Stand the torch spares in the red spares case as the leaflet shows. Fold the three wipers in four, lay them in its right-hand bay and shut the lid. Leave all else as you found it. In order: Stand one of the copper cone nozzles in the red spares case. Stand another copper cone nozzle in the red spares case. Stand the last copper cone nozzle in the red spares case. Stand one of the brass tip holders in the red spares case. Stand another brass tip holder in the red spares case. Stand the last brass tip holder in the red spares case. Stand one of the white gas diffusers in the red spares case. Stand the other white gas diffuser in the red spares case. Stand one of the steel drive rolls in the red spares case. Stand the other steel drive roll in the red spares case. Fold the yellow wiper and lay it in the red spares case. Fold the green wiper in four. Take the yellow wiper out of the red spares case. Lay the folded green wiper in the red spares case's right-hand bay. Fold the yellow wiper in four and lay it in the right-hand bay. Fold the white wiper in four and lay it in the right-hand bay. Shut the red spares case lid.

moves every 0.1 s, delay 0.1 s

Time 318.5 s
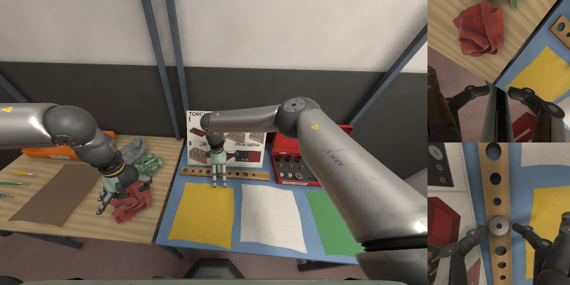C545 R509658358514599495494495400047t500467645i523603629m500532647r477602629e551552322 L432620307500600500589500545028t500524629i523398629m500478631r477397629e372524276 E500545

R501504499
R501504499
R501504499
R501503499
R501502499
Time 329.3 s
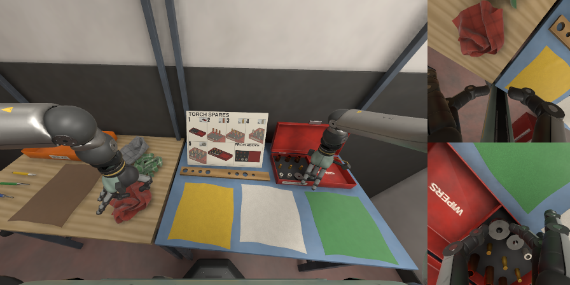C545 R622653350506599488434495425033t500474645i523585642m500525646r477578645e625547293 L432620307500600500589500545028t500524629i523398629m500478631r477397629e371524276 E500545

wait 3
R499500500
R499501500
hold
R499500499
R500500499
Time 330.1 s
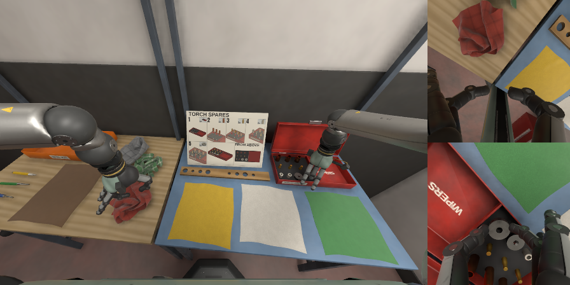C545 R622654351506599488434495425033t500474645i523585642m500525646r477578645e624547294 L432620307500600500589500545028t500524629i523398629m500478631r477397629e371524276 E500545

R500501499
hold
R499501499
hold
R500501498
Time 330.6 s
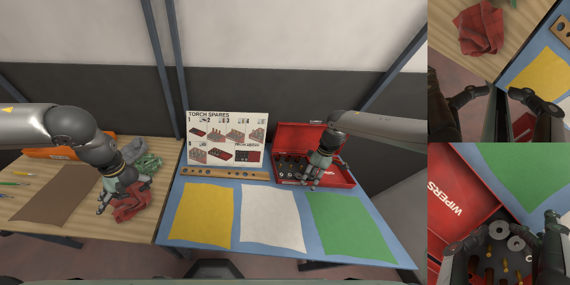C545 R622655351506599489434495425033t500474645i523585642m500525646r477578645e624548294 L432620307500600500589500545028t500524629i523398629m500478631r477397629e371524276 E500545

hold
hold
R499499499
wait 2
Rt500505499m500493499
Rt500502500m500498500
